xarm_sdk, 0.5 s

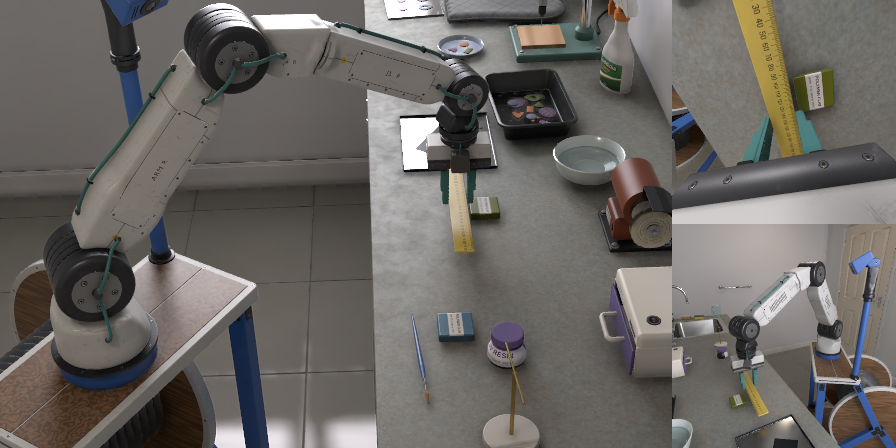R 619 520 52, 0 -1 -100, 84 54 0, 33. Camera 1409 -983 1209, -47 66 -58, 84 55 -5
arm.set_servo_cartesian([619.3, 520.0, 52.4, -179.8, 0.2, 122.8])
arm.set_gripper_position(257)

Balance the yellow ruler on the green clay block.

arm.set_servo_cartesian([632.9, 555.9, 50.4, -180.1, 0.1, 122.8])
arm.set_gripper_position(233)
